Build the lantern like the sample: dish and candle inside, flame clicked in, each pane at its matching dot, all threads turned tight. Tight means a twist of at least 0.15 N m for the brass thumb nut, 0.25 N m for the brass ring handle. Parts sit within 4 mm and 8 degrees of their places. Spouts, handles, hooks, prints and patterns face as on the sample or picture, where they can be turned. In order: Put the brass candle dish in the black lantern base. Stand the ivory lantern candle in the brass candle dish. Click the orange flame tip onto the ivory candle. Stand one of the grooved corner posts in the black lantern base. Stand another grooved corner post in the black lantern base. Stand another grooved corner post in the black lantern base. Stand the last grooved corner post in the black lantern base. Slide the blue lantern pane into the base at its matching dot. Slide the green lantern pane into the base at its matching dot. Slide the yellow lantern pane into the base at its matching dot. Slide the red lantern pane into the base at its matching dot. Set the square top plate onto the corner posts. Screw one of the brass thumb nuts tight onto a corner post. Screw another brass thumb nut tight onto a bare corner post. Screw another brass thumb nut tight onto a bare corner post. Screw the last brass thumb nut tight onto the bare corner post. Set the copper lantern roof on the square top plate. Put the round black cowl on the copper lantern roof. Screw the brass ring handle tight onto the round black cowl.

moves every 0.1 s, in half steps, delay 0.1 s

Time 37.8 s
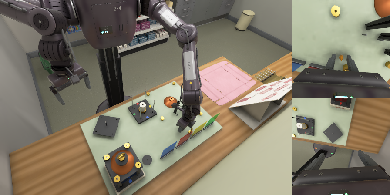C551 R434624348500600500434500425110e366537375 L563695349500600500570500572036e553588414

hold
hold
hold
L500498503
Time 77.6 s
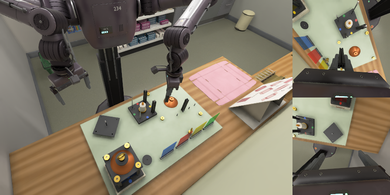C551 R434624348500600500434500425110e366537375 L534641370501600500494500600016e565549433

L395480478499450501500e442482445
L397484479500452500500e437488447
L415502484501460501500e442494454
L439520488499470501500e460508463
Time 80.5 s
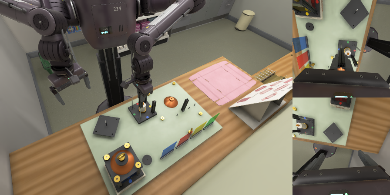C551 R434624348500600500434500425110e366537375 L502646363501600500445500584016e547549416

hold
hold
hold
L500518503
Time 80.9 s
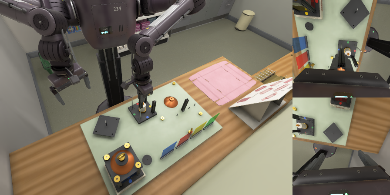C551 R434624348500600500434500425110e366537375 L502647363501600500445500584016e547549415

L500542503
L500562503
L500576503e493542479
L503582503e490544479
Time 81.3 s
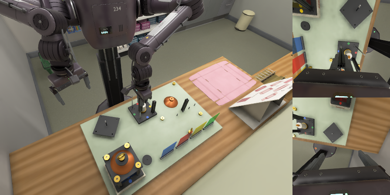C551 R434624348500600500434500425110e366537375 L502658363501600501445500584016e547554413

L501578504e489546480
L500564503e490540485
L500546503
L501528504497500497500
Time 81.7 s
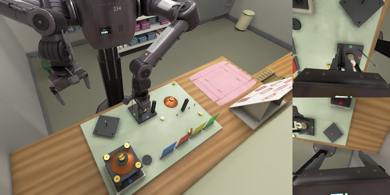C551 R434624348500600500434500425110e366537375 L502674363501600501445500584016e545563409

L503514503499500496500
L501504501500500500500
L500502503500500506500
L500502503501500507500
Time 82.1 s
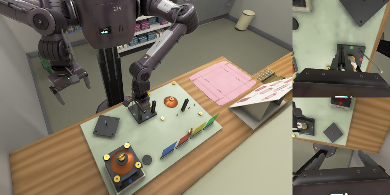C551 R434624348500600500434500425110e366537375 L502677363501600500445500584016e545566408

L500502503501500507500
L500500503496500501500
L500500503496500499500
L500498503501500499500
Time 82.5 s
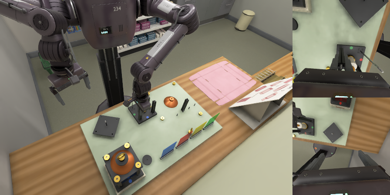C551 R434624348500600500434500425110e366537375 L502677363500600500445500584016e546567409

L501498504507500499500
L501500504504500499500
L500502506497500500500
hold
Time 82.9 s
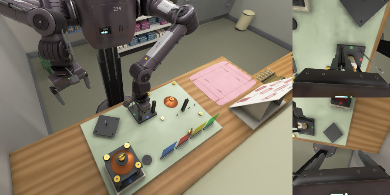C551 R434624348500600500434500425110e366537375 L502678363501600501445500584016e544567408

hold
L500500503
hold
L500500503500500500512
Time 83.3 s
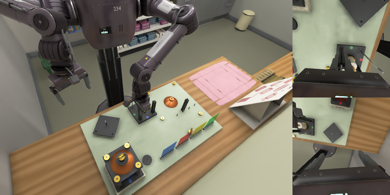C551 R434624348500600500434500425110e366537375 L502678363501600501445500584016e545567408

hold
hold
hold
hold
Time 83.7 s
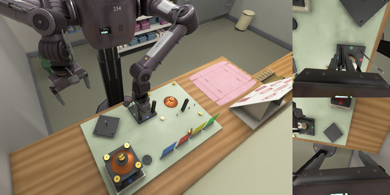C551 R434624348500600500434500425110e366537375 L502678363501600501445500584028e545567408

hold
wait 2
L501478504
L503454503
L504424501e504452513
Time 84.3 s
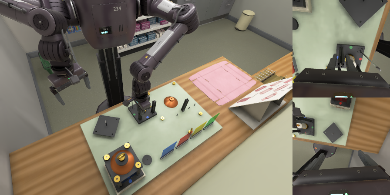C551 R434624348500600500434500425110e366537375 L502675363501600501445500584028e545566409

L511404506500500500506
L543416517
L579444528500502500500
L603474535
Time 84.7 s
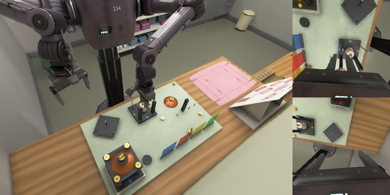C551 R433624348500600500434500425110e366537375 L509657365501600500446500584028e550555415

L613498536500502500500e557490562
L615508537500504500500
L612508537e556518563
L611508536500502500500e553528563
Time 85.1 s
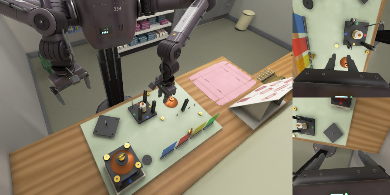C551 R434624348500600500434500425110e366537375 L534656373500600500448500585034e564552429

L612508537500502500500e547530566
L613508536500502500500e537524562
L611512536e527520552
L589524529499502499500e519528532
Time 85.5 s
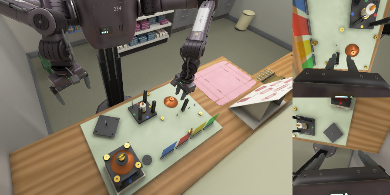C551 R434624348500600500434500425110e366537375 L559658380500600500449500586034e575558445

L562536522e513532518
L531534511e504526499
L507524504501500499500
L497512500
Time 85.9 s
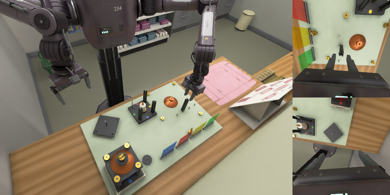C551 R434624348500600500434500425110e366537375 L571666384500600500449500586034e578563451

hold
hold
hold
hold
hold
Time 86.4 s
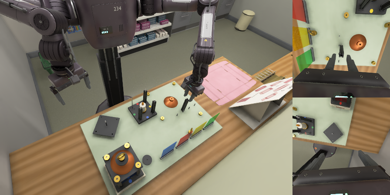C551 R434624348500600500434500425110e366537375 L571667384500600500450500586034e578564450

L496498501
L494498500
hold
hold
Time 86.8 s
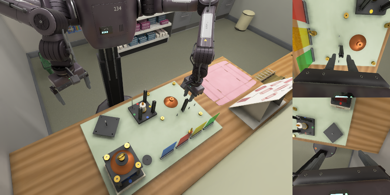C551 R434624348500600500434500425110e366537375 L570667384500600500450500586034e578564450

hold
L500518503500508500500e501516496
L501538504500514500500e503530494
L501554504
L499556501
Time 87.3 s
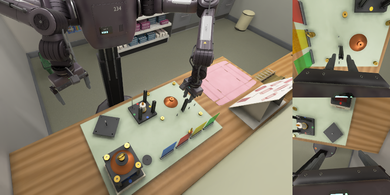C551 R434624348500600500434500425110e366537375 L570671384500600501454500589034e578568450

L499544501
L499526501
L497512503
hold
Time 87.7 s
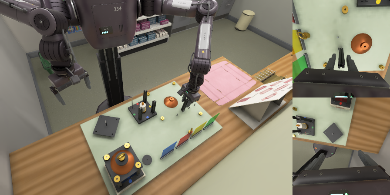C551 R434624348500600500434500425110e366537375 L571681384500600501455499589034e578572447

hold
L500498503499500501475
hold
L499498501
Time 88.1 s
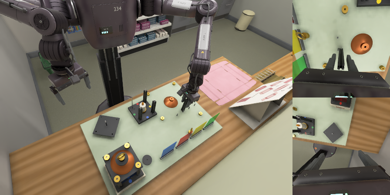C551 R434624348500600500434500425110e366537375 L571681384500600500455500589034e578573447

hold
hold
hold
hold
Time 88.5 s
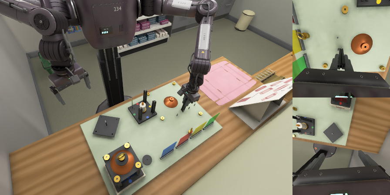C551 R434624348500600500434500425110e366537375 L570681384500600500455500589016e578573447

hold
L499478501
L496454501499500499504
L476430502
L455416503
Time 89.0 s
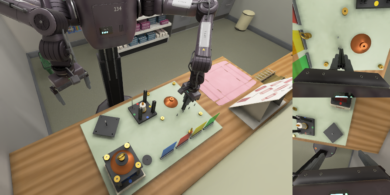C551 R434624348500600500434500425110e366537375 L570677384500600499455501589016e578571449

L429422500503498500500e493466490
L411438499501496501500e487468476
L401446498500496500500e487476473
L400450499500496500500e483478466
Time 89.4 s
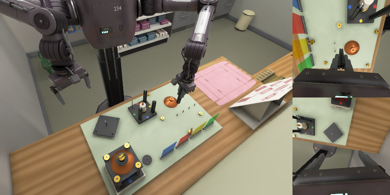C551 R434624348500600500434500425110e366537375 L556660384500600499454501589016e578564449

L400450499501496501500e474462458
L398450501501496501500e470460454
L398454501500496500500e463456452
L397460499499496501500e456456451
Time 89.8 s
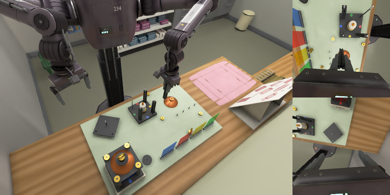C551 R434624348500600500434500425110e366537375 L533649383500600500451500587016e573556441

L395464501500496503500e453466448
L394466499501496501500e447466445
L394468499500496500500e436462445
L395474501500496500500e437476447
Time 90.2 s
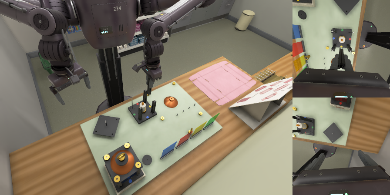C551 R434624348500600500434500425110e366537375 L510641383500600500448500585016e562547430

L412494501e449494452
L436514502500498503500e460508461
L467522502
L494520503499498501500
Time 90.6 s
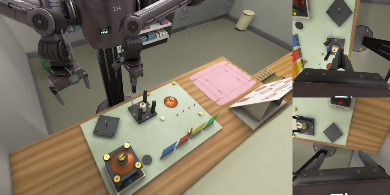C551 R434624348500600500434500425110e366537375 L490640382500600500446500584016e550544420

L503516503
L503512503
L500506503
hold
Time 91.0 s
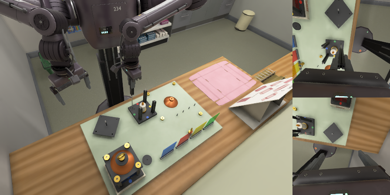C551 R434624348500600500434500425110e366537375 L489644382499600500445500584016e549547418

hold
hold
hold
hold
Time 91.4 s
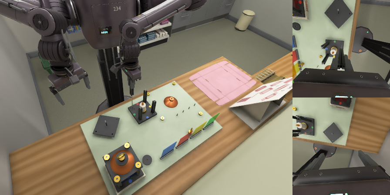C551 R434624348500600500434500425110e366537375 L489644382499600500445500584016e549547418

L504498504
hold
hold
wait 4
L500502503
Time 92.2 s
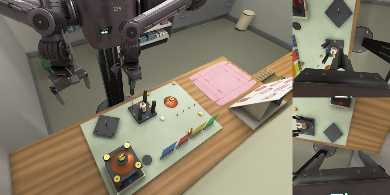C551 R434624348500600500434500425110e366537375 L490644382499600500445500584016e549547418

L499504501
L500506500
L501508501
L500510503
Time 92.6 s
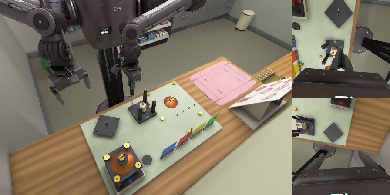C551 R434624348500600500434500425110e366537375 L489645382499600500445500584016e549547417

L500508503
L501504504
L501502504
hold
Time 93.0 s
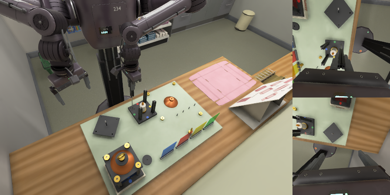C551 R434624348500600500434500425110e366537375 L489647382499600499445500584016e549548417

hold
hold
L500518503
L500542503
L501562501
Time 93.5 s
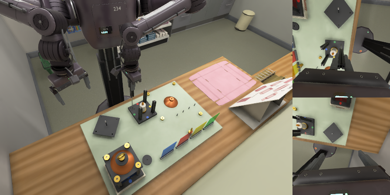C551 R434624348500600500434500425110e366537375 L489649382499600500445500584016e549549416

L501576501e487540476
L501582504e489544477
L501578504e487548479
L501564504
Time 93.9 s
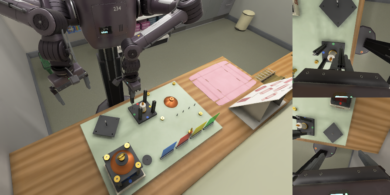C551 R434624348500600500434500425110e366537375 L489665382500600500445500584016e547558411

L501546504
L501528501499500496500
L503514503
L503506503500500500500
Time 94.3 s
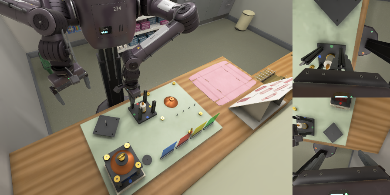C551 R434624348500600500434500425110e366537375 L489676382500600499446501584016e545565408

L500502503501500504500
L500504503501500507500
L500504503501498507500
L500498503496500501500
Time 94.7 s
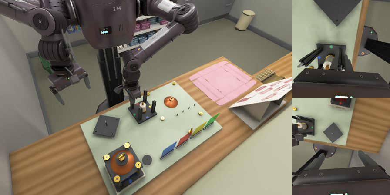C551 R434624348500600500434500425110e366537375 L489677382498600500446499584016e546566409

L500498503496500499500
L500498503503500497500
L501498504507500499500
L501500504503500500500
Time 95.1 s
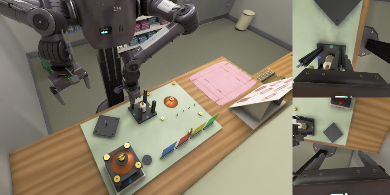C551 R434624348500600500434500425110e366537375 L489678382500600500446500584016e545566408

L501502504497500500500
hold
hold
hold
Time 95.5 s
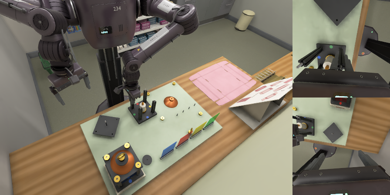C551 R434624348500600500434500425110e366537375 L489678382499600500446500584016e545567408

hold
hold
L501500501500500500512
hold
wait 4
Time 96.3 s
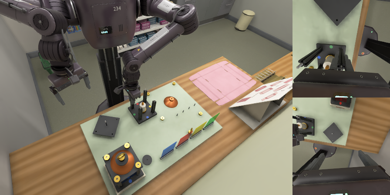C551 R434624348500600500434500425110e366537375 L489678382499600500445500584025e545567408

hold
hold
hold
L501482504
L501460504e500474506
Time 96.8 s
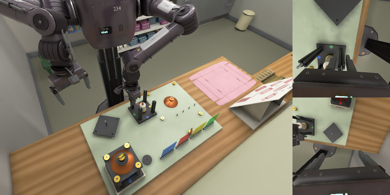C551 R434624348500600500434500425110e366537375 L489678382499600500446500584028e545567408

L501432501e504454513
L506412503
L534412505
L565428505
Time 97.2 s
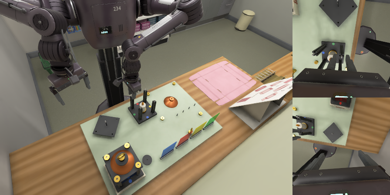C551 R434624348500600500434500425110e366537375 L491662382499600500446500584028e547558412

L585458505500500500500
L591486505e546486551
L572498504501500499500
L545498503
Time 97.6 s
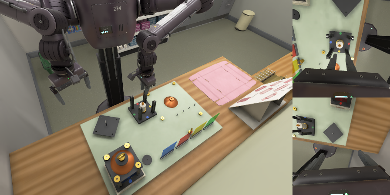C551 R434624348500600500434500425110e366537375 L509654383499600500445500584028e559551424

L520498503
hold
hold
L500500503
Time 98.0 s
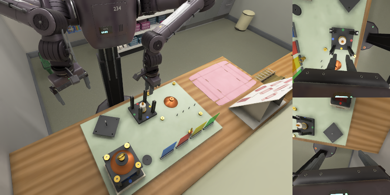C551 R434624348500600500434500425110e366537375 L513654383500600500445500584028e562551428

hold
hold
B500500496
B500500486
B500500471
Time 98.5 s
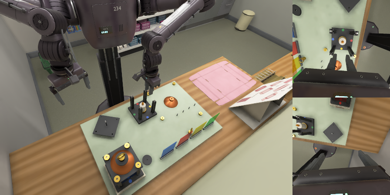C551 R433624348500600500433500426110e366537375 L512654382500600500446500584028e561551427

B500500456
B500500444
B500500436
B500500432
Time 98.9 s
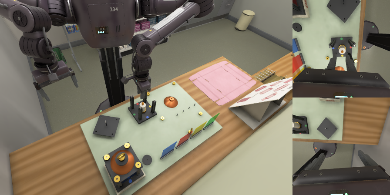C551 R416624352500600500423500436110e355537386 L499654374500600500459500591028e556551413

B500500432
B500500436
B500500442
B500500452
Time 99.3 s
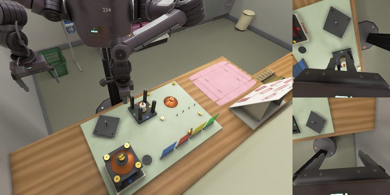C551 R393624361500600500412500453110e341537408 L479654365500600500479500598028e542551392

B500500465
B500500480
hold
hold
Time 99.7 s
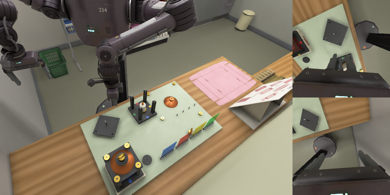C551 R383624366500600500408500462110e335537420 L470654363500600500488500599028e533551382

L517500491500498500500 B500500500
L534502477500494500500
L555504461500490500500
L573504449500486500500
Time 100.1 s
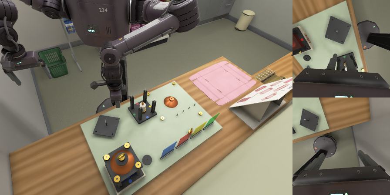C551 R384624366500600500408500462110e335537420 L475654359500600500485500599028e536551382

L584506440499484501500
L592506436499482501500
L592506436500482500500e533526513
L589506436499484499500e523522508
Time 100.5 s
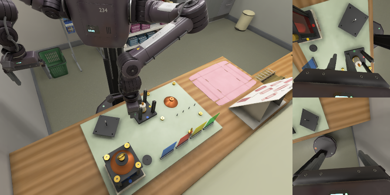C551 R384624366500600500408500462110e335537421 L494656345500600500472500596028e545554387

L589508436499484499500e513516504
L589506436499482499500e507522499
L589506436500482500500e503526494
L589506436500484500500
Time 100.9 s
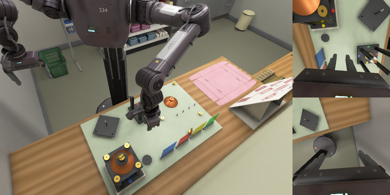C551 R384624366500600500408500462110e335537421 L514658330500600500460500592028e550559389

L589508436499484499500
L583510439497484500500
L565522452497488500500
L544534470499492499500e472542475
